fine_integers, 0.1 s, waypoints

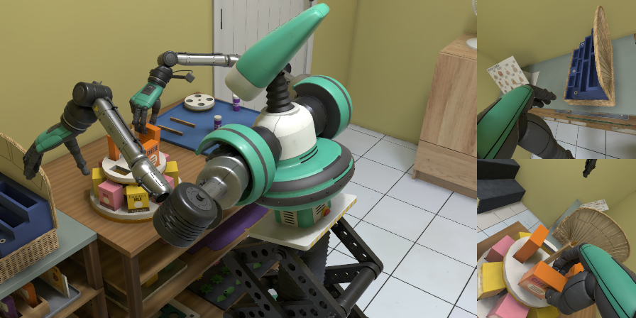R 522 63 968, 4 12 -99, -12 99 11, 23, tips 15 28 124, 23 67 125, 6 66 125, -10 42 56, -22 42 51. L 359 489 1088, -1 0 -100, -81 -59 1, 96, tips 15 12 123, 21 -106 124, 4 -106 125, -13 -107 122, -28 -104 102. Base. Camera -585 1079 1753, 51 -69 -52, -80 -60 2
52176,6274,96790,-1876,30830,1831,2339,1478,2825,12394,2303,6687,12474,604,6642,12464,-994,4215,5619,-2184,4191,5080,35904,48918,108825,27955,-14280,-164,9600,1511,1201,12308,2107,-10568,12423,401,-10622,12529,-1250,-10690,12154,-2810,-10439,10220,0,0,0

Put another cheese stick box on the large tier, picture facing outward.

52639,7580,95783,-1622,31469,26,839,1592,3898,12137,2266,6159,12412,649,6147,12364,-947,4094,5722,-2149,4192,5067,35942,49001,108751,27980,-14323,-124,9600,1511,1201,12308,2107,-10567,12423,401,-10621,12529,-1250,-10689,12154,-2811,-10439,10221,-14,8,4
